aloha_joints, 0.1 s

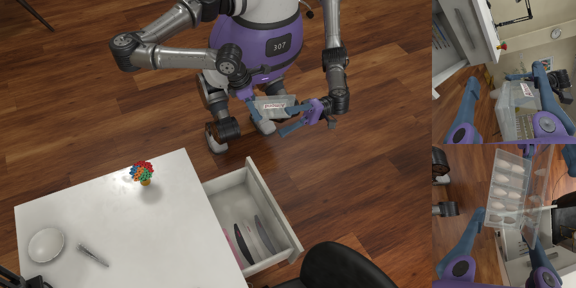R joints 76 73 -69 127 -89 71 -15, 423 -250 398, 27 37 -89, 92 -38 12, 69. L joints 39 -6 -37 74 94 -52 24, 513 -188 395, 1 -100 0, 0 0 100, 100. Torso joints 68. Camera 986 -669 1204, -50 25 -83, 42 91 2
[0.678, -0.107, -0.646, 1.293, 1.642, -0.909, 0.417, 1.00, 1.331, 1.277, -1.208, 2.225, -1.547, 1.238, -0.269, 0.69, 0.068]

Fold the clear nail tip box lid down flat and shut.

[0.661, -0.093, -0.653, 1.332, 1.631, -0.903, 0.437, 1.00, 1.330, 1.279, -1.207, 2.225, -1.546, 1.237, -0.269, 0.64, 0.068]
